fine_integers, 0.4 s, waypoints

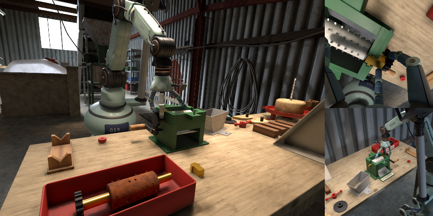R 417 85 145, -2 6 -100, -2 -100 -6, 100, tips 0 -110 128, 28 16 147, -28 15 147. Base. Camera 996 -246 314, -85 48 -22, 49 87 5
41739,8543,14454,-30848,311,304,10017,0,-11023,12850,2812,1609,14714,-2771,1524,14674,0,0,0

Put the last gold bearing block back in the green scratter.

41725,8505,16784,-30848,312,303,10023,0,-11566,12293,2782,1610,14708,-2785,1518,14665,-4,4,0
